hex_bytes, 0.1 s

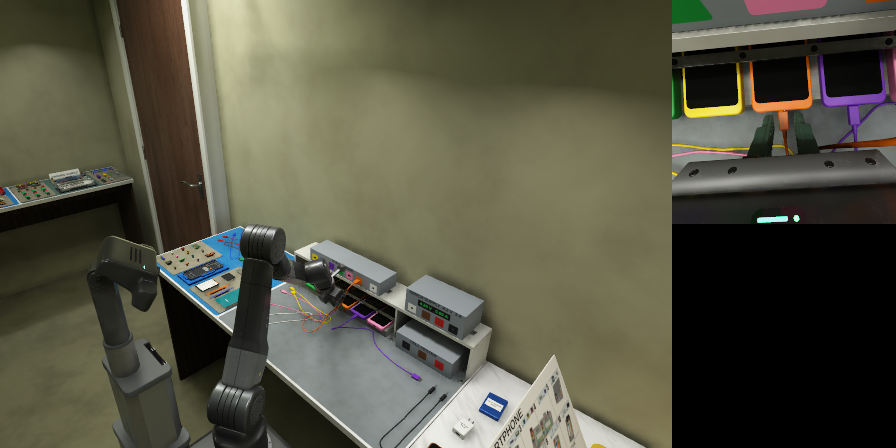R 15 968 1313, 31 89 32, 71 0 -70, 24. Base. Camera 1013, 0 43 90, 100 -1 0

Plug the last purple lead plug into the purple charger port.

7EA80177B800800800C79800800800
